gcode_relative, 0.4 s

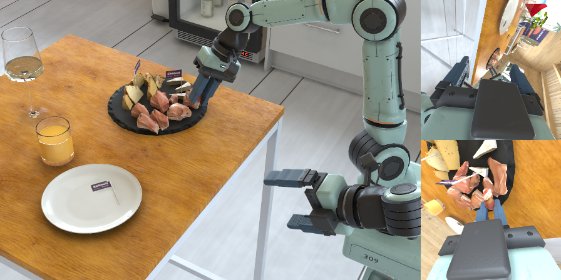R 10 -605 47, 35 -31 -88, -67 58 -47, 17. L 306 -250 137, -10 -89 -45, 12 -46 88, 94. Camera 1014 -2 864, -68 -38 -63, -51 86 2

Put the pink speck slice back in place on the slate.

T1 G91 G1 X1.2 Y5.5 Z3.6 A6.8 B5.6 C11.7 S15.8
